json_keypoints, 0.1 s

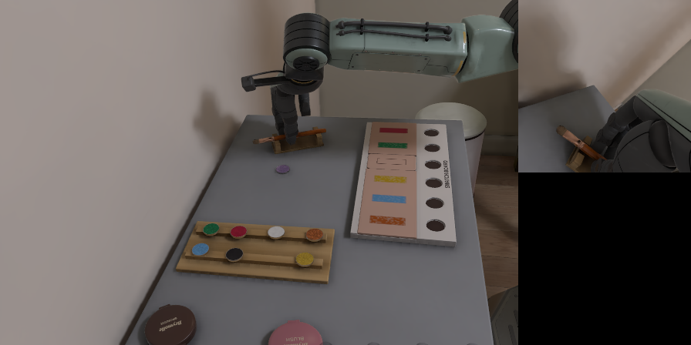R 702 -30 30, 0 0 -100, 33 -94 0, 4, tips 20 45 148, 31 68 150, 8 68 149, -14 48 77. Base. Camera 546 811 548, 21 -79 -58, -98 -19 -11
{"arm": {"points": [701.9, -30.5, 150.3, 698.1, -19.2, 30.3, 705.9, -41.5, 30.3], "thumb": [19.8, 45.2, 148.1], "index": [30.6, 68.2, 149.7], "middle": [8.1, 67.8, 149.4], "ring": [-13.5, 48.4, 76.6]}, "base": [0.0, 0.0, 0.000]}

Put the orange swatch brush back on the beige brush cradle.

{"arm": {"points": [701.0, -30.6, 154.2, 697.8, -21.1, 34.2, 704.3, -39.9, 34.2], "thumb": [22.6, 68.1, 139.0], "index": [28.6, 55.2, 145.7], "middle": [7.3, 57.2, 144.1], "ring": [-13.5, 48.4, 74.0]}, "base": [0.2, 0.0, 0.000]}
